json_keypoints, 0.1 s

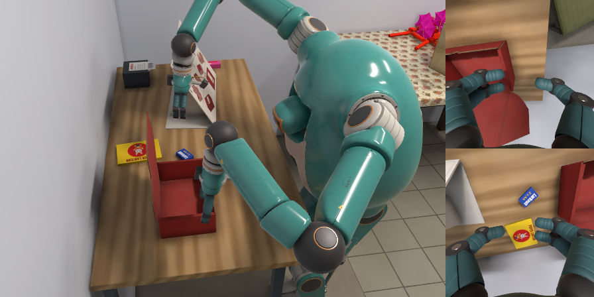R 457 -216 160, 10 4 -99, 15 99 6, 45, tips 0 -32 130, 12 30 131, -12 30 131. L 423 218 158, 17 -8 -98, 19 98 -5, 45, tips 0 32 129, 12 -30 131, -12 -31 130. Base. Camera 481 933 915, -11 -78 -62, -99 14 0
{"right": {"points": [444.3, -220.9, 279.5, 451.8, -248.0, 158.4, 461.6, -183.9, 162.1], "thumb": [0.0, -31.7, 129.9], "index": [11.5, 30.2, 130.9], "middle": [-11.5, 30.5, 130.6]}, "left": {"points": [402.6, 228.1, 276.3, 428.8, 250.3, 156.7, 416.3, 186.4, 159.9], "thumb": [0.0, 31.8, 129.4], "index": [11.5, -30.3, 130.7], "middle": [-11.5, -30.7, 130.2]}, "base": [0.0, 0.0, 0.000]}

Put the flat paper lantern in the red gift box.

{"right": {"points": [468.0, -228.2, 273.5, 466.1, -255.3, 152.3, 491.0, -195.8, 155.8], "thumb": [0.0, -31.6, 129.9], "index": [11.5, 29.7, 130.9], "middle": [-11.5, 30.6, 130.5]}, "left": {"points": [402.6, 228.1, 276.3, 428.7, 250.1, 156.8, 416.3, 186.5, 160.0], "thumb": [0.0, 31.7, 129.4], "index": [11.5, -30.2, 130.8], "middle": [-11.5, -30.8, 130.2]}}
